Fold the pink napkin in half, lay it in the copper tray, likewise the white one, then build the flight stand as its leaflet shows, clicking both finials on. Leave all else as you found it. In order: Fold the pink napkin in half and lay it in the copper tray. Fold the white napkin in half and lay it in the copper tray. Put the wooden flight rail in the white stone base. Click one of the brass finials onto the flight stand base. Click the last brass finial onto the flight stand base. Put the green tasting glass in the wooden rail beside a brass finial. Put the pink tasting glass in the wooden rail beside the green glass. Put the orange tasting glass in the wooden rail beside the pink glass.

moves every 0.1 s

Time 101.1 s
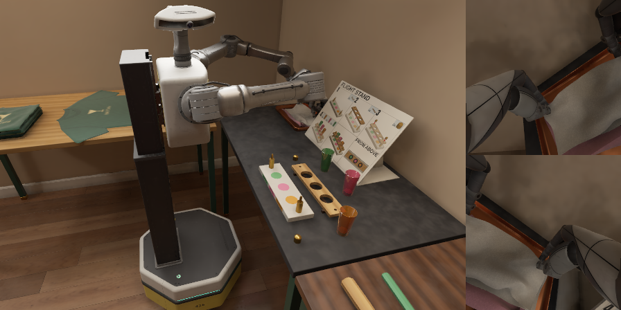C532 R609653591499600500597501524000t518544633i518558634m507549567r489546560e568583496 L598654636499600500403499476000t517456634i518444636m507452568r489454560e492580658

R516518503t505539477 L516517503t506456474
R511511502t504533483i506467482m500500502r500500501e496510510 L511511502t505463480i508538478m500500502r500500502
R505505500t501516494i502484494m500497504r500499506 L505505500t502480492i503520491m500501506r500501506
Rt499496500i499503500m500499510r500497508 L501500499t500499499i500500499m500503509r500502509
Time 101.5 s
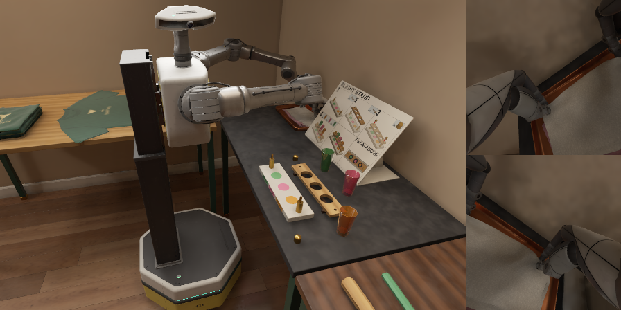C532 R613658592500600500597500524000t517543634i518558634m507547570r489545564e567587499 L602658637500600500403500476000t517457635i519443636m507452572r489455564e497584656

Rt499497501i499504501m500499510r500499506 Lt500499500i499498500m500502509r500500507
R499497499t499493501i499508501r500499506 L500496499t500503500i498497499m500500507r500501505
R499496499t499495501i499506501 L499495499t500501500i499499499r500501503
R499489499t499494500i499506500m500500502 L499489499t499505500i498495499
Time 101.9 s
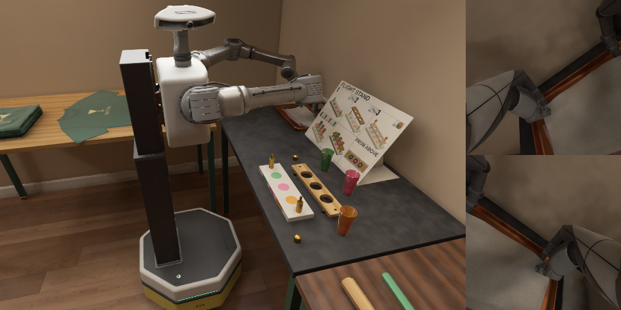C532 R613657592500600500597500524003t516537634i517564635m507547579r489544571e567586499 L602657637500600500403500476000t517459634i517440635m507453580r489456571e497584656

R498482498t500499500i500501500 L497482498t500502500i500498500
R491475497t500497500i500503500 L491474496t499504500i499496501
R483471495t499495500i499506500 L483471494t499506500i499494501
R473468493t498491500i499509500e502478491 L474468493t499509500i499491500
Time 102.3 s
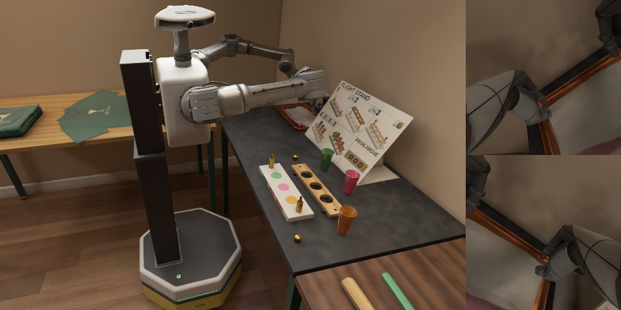C532 R609647591500600500597499524009t516532634i516569635m507547580r489544571e568581497 L598647636501600500403501476005t516464635i517435636m507453580r489456571e493579658

R466466490t499492500i500509500e502475489 L466466491t498510500i499489500
R466469491i500505500e501478490 L466469491t499509500i500491500
R473476492e499481496 L473475492i500494500
R484487495t500499500e499491499 L484486495
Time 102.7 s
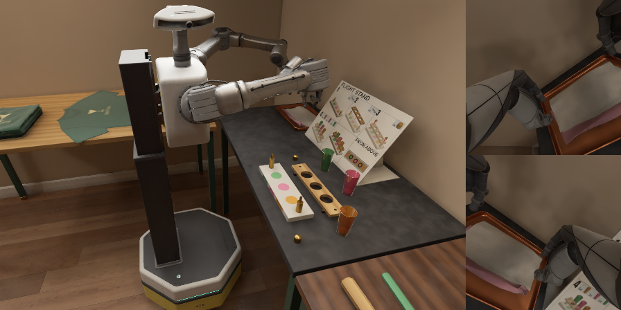C532 R597636588501600501597499524019t515526634i516576635m507547580r489544571e568571492 L585636633501600501403501476019t514474634i517425636m507453580r489456571e483571662

Re499497501
R499499499
hold
hold
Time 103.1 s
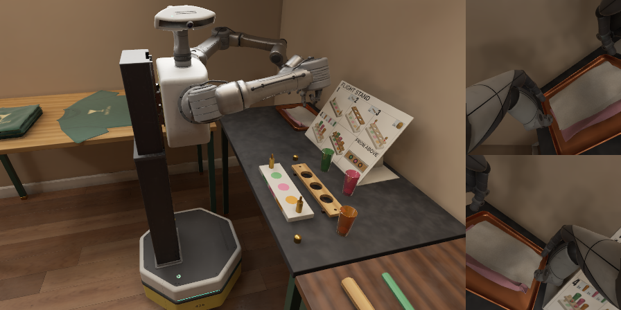C532 R596636588500600500597500524019t514526634i516576635m507547580r489544571e568570491 L585636633500600500403500476020t514475634i516424636m507453580r489456571e482570662

hold
L498498498
L499497498
L499497499
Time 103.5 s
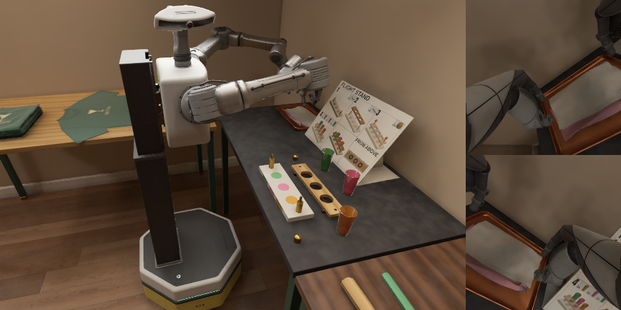C532 R596636588500600500597500524019t514526634i516576635m507547580r489544571e568570491 L585635633500600500403500476020t514475634i516424636m507453580r489456571e481570662

L499498499
hold
R499498499
Lt500501500i500499500
Lt499506501i501491502m499499508
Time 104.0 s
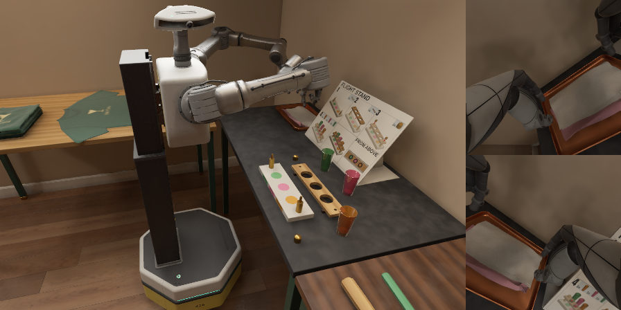C532 R596635588500600500597500524019t514526634i516576635m507547580r489544571e568570491 L585635633500600500403500476020t514475634i516424636m507453580r489456571e481570662

R499499498 Lt497518501i502482502m498493528
Lt495529500i505471500m498466549
Lt495529498i506473498m499441545
Lt497519497i507482497m501444526
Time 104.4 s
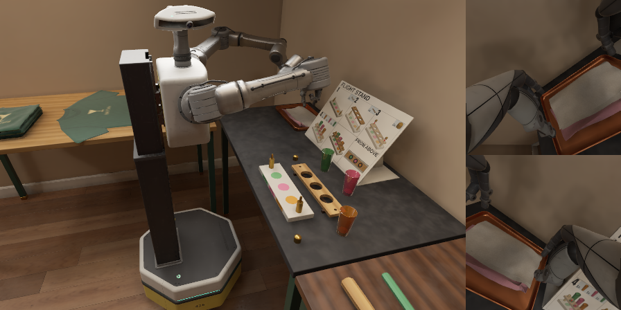C532 R596635588500600500597500524019t514526634i516576635m507547580r489544571e568570491 L585635633500600500403500476077t510502635i521395637m503424630r489456571e481570662

Lm503468505
Lm502486499
hold
R499497497 L499496499t501495500i500499499m501503500
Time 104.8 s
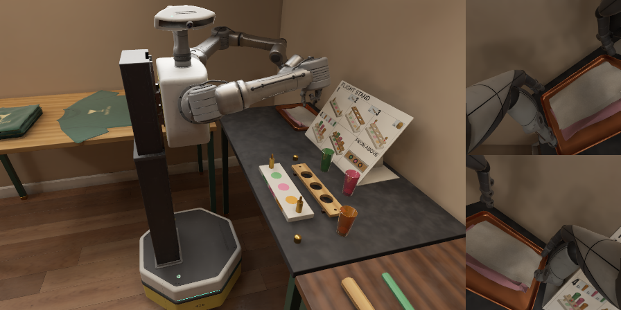C532 R596636588500600500597500524019t514526634i516576635m507547580r489544571e568570491 L585635633500600500403500476104t509510633i525391636m507388635r489456571e481570662

R500491492 L499488499i500501499
R502482483 L499478499t501493500i500504499m500508500
R503473470 L499470498t501492500i501505498m500508500
R505468460 L499471497i501505498m500510500
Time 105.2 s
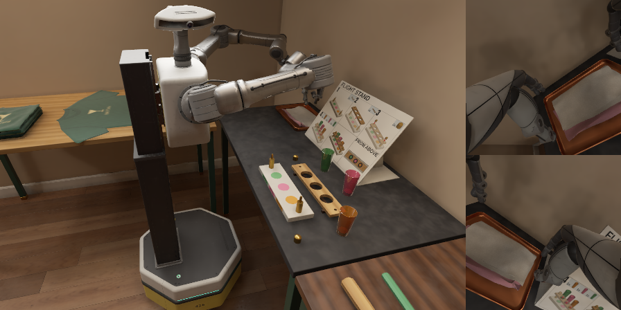C532 R597629581500600500597500524019t514526634i516576635m507547580r489544571e569566484 L585628633500600500403500476089t510502633i525397636m507396635r489456571e480568662

R506467452 L500479497t501493500i500506499m500506500
R507469448e501481452 L499490499t501494500i500504500m500505500
R508472446499499501500e498481450 Lt500496500m500501500
R508474446e495483449 Lt501488501i500506501m500506500r500500499
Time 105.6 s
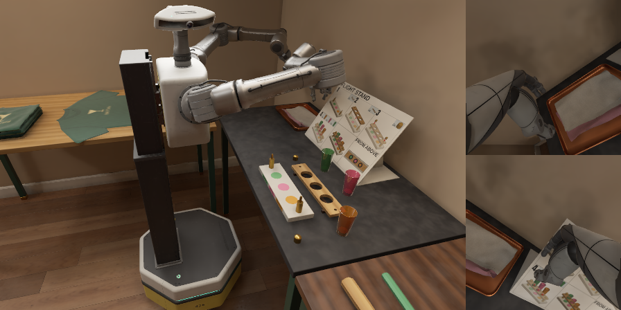C532 R600618564501600501597499524019t514526634i516576635m507547580r489544571e570558464 L585623633500600500403500476076t511495633i525403635m507403635r489456571e480566662

R507476444 Lt500499500i500503500m500502500r500500501
R507479442 Lm500501500r500500501
R508482441 Lr500500501
R509484441500499501500e485495448 Li500499500
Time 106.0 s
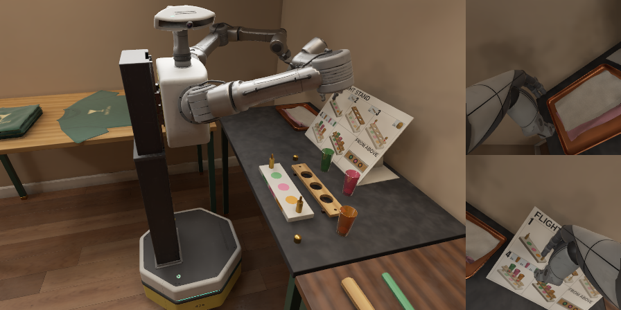C532 R604608539501600500597499525019t514526634i516576635m507547580r489544571e566554441 L585623633500600500403500476071t512492634i526406635m507406635r489456572e480566662

R509487440e482496449
R508490440e479497450
R508494440499500500500
R508498441
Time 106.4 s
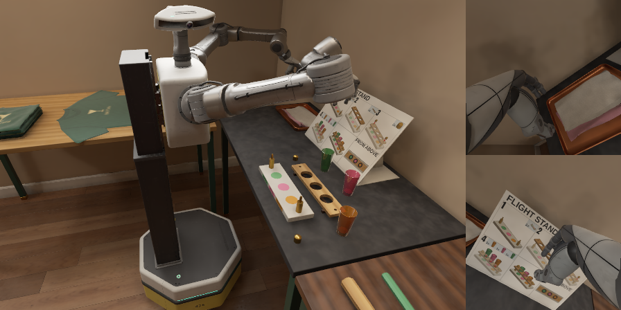C532 R607604517500600501597500526019t514526634i516576635m507547580r489544571e558552420 L585623633500600500403500476072t511493633i526405635m507406635r489456572e480566662

R507504444
R506508452
R504509465
R502507479
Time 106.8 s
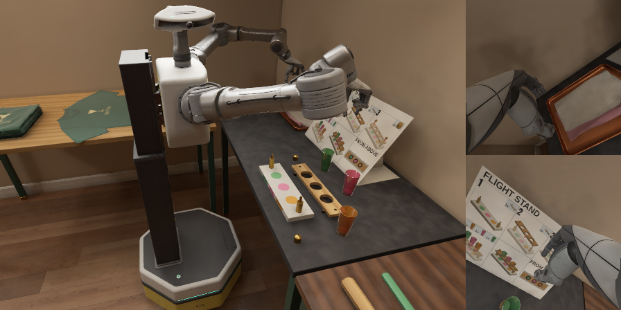C532 R611607495500600500597500526019t514526634i516576635m507547580r489544571e549555405 L585623633500600500403500476072t511493633i526405635m507406635r489456572e480566662

R501503491
hold
hold
hold
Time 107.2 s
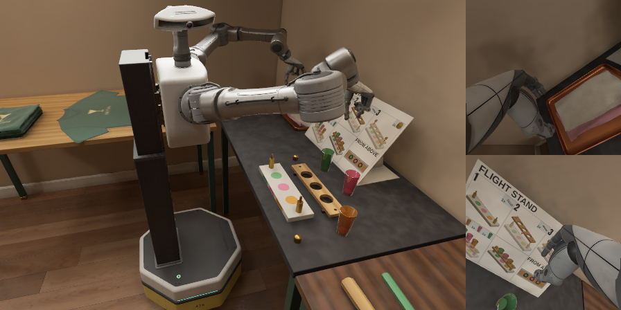C532 R611608492500600500597500526019t514526634i516576635m507547580r489544571e548556403 L585623633500600500403500476072t511493633i526405635m507406635r489456572e480566662

R498500500500499500500
hold
R499499499500500500500 L499500500
hold
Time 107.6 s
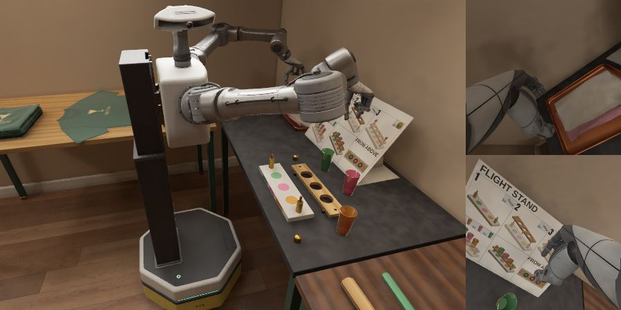C532 R611608492500600500596500527019t514526634i516576635m507547580r489544571e548556403 L585623633500600500403500476072t511493633i526405635m507406635r489456572e480566662

hold
hold
B498499498
B491495489
R498499499 L499498499 B480488474
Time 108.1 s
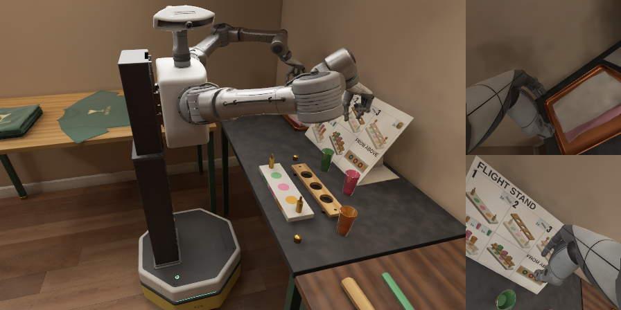C532 R610608488500600499597500525019t514526634i516576635m507547580r489544571e546556401 L586624629500600500403500478072t511493633i526405635m507406635r489456572e481566660

B469481458
B458475445
B450471436
B445469430
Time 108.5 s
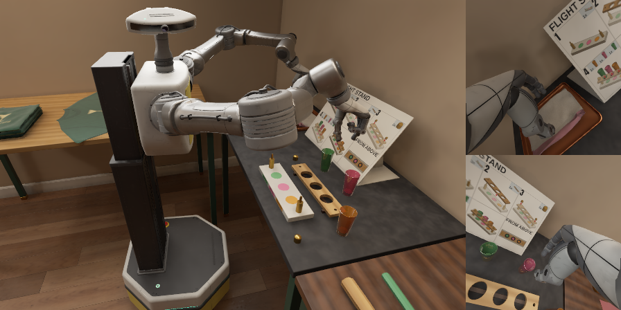C532 R592608452500600500599500511019t514526634i516576635m507547580r489544571e515556373 L588623594500600500400500491072t511493633i526405635m507406635r489456572e488566640

B444469428
B445469429
B449471434
B457475443
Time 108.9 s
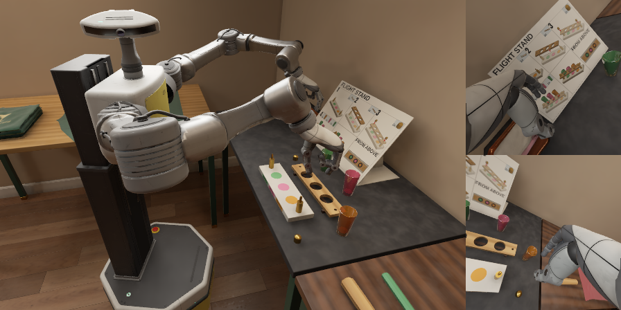C532 R554608401500600500599500489019t514526634i516576635m507547580r489544571e467556344 L581623541500600500401500513072t511493633i526405635m507406635r489456572e494566610

B467481456
B478487472
B490494487
hold
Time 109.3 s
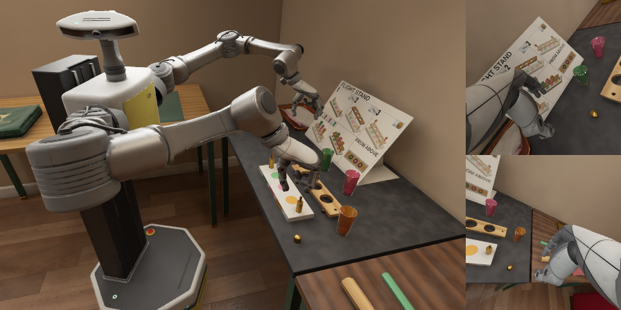C532 R539608387500600500598500482019t514526634i516576635m507547580r489544571e444556334 L577623525500600501402500520072t511493633i526405635m507406635r489456572e495566596

hold
hold
hold
hold
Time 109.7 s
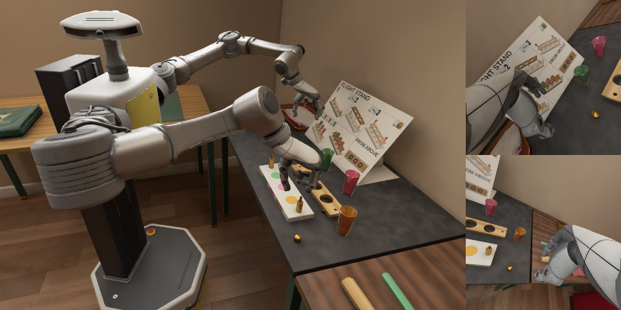C532 R540608387500600500598500482019t514526634i516576635m507547580r489544571e444556334 L577623525500600500402500520072t511493633i526405635m507406635r489456572e495566597

hold
hold
hold
hold
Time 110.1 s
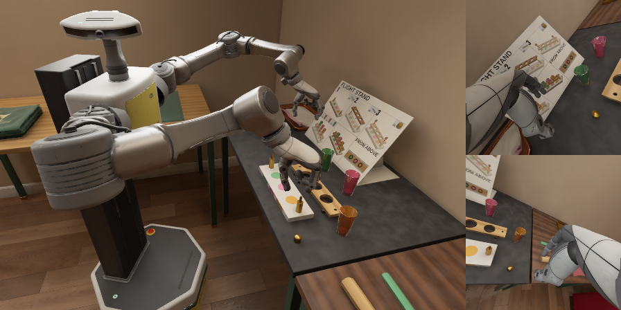C532 R540608387500600500598500482019t514526634i516576635m507547580r489544571e444556334 L577623525500600500402500520072t511493633i526405635m507406635r489456572e495566597

hold
R500499501 L498499492
R502499502 L499500482500499500500
R502500502 L499502467500497500500
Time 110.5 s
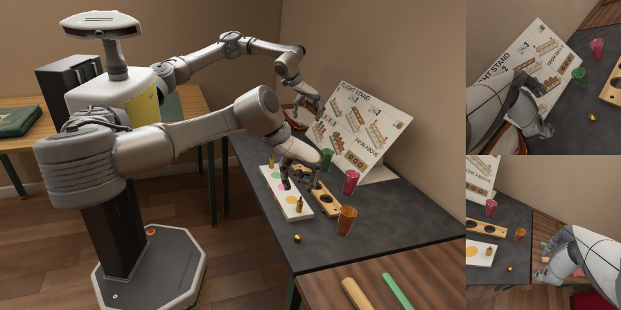C532 R541608388500600500598500482019t514526634i516576635m507547580r489544571e445556335 L577623521500600500402500519072t511493633i526405635m507406635r489456572e497566595

R502500501 L498504455500495500500
L498507446500492500500
R499499500 L498510444500490500500
L497513444500488499500
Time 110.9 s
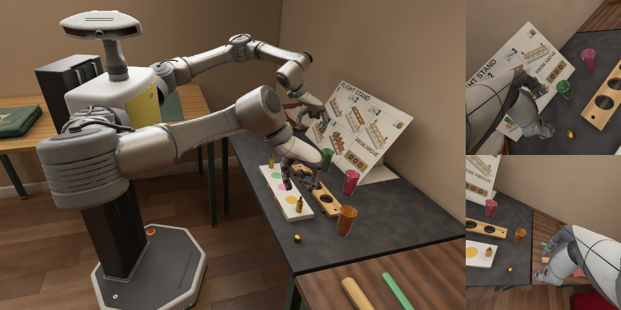C532 R541608388500600500598500482019t514526634i516576635m507547580r489544571e446556335 L577627499499600500400499507072t511493633i526405635m507406635r489456572e508566580

L497515445500487499500
L497517446500487500500
L498519446501487500500
L498521447501487499500
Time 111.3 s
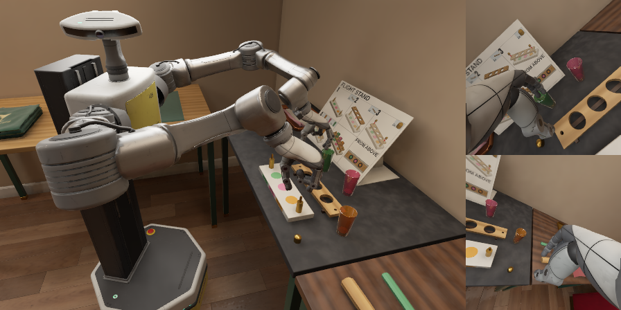C532 R541608388500600500598500482019t514526634i516576635m507547580r489544571e446556335 L577635476499600500401499488072t511493633i526405635m507406635r489456572e518569557

L498523448500488499500
L498525451500491499500
L498525455500493499500
L498520465500495499500
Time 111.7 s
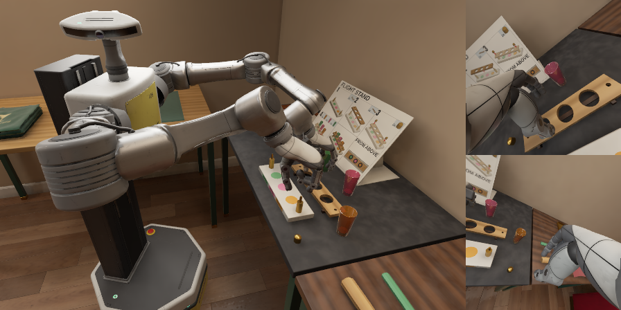C532 R541608388500600500598500482019t514526634i516576635m507547580r489544571e446556335 L576644458500600501403500476072t511493633i526405635m507406635r489456572e523575533

L498515476
L499508488
hold
hold
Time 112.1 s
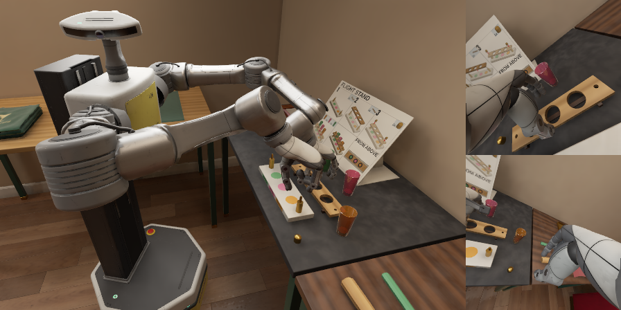C532 R541608388500600500598500482019t514526634i516576635m507547580r489544571e446556335 L576648451500600501403500474072t511493633i526405635m507406635r489456572e523578525

hold
L499499501
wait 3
R499499502 L499499502
R500499503
